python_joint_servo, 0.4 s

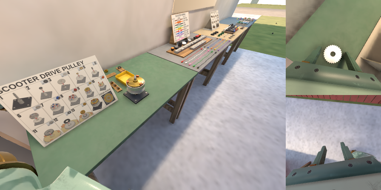R joints 110 83 -101 126 124 -136 3, 367 -458 182, 1 -42 -91, -100 2 -2, 46. L joints 112 100 -138 58 153 -50 127, 307 752 18, 51 -1 -86, -1 -100 0, 75. Torso joints 322. Base. Camera 149 29 521, 67 25 -70, 35 -94 0
right.servo_j([1.912, 1.440, -1.756, 2.203, 2.158, -2.367, 0.048])
right.gripper.move(0.046)
left.servo_j([1.951, 1.740, -2.402, 1.014, 2.664, -0.877, 2.213])
left.gripper.move(0.075)
torso.move(0.322)
base.move(0.000, 0.000, 0.000)

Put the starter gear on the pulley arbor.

left.servo_j([1.945, 1.742, -2.395, 1.021, 2.654, -0.868, 2.223])
left.gripper.move(0.037)
